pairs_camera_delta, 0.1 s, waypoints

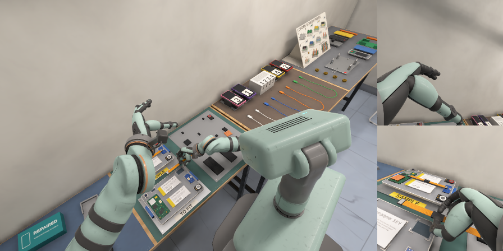R -41 186 1042, -39 85 36, -64 -53 55, 4, tips 14 26 91, 15 48 92, 6 38 53. L -73 -31 553, 57 -33 76, 74 60 -30, 81, tips 13 10 103, 18 -89 104, 3 -89 105. Base. Camera 942, -7 -68 -73

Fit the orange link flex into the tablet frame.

R: position x=-16 y=+54 z=-48 rotation rx=+0.3 ry=-0.7 rz=-0.4 grip=-4 thumb thumb_x=+1 thumb_y=+4 thumb_z=-2 index index_x=+1 index_y=-4 index_z=-2 middle middle_x=+0 middle_y=+0 middle_z=+1 | L: position x=+0 y=+0 z=+0 rotation rx=+0.1 ry=-0.1 rz=+0.0 | base forward=+0 left=+0 turn_left=+0.0
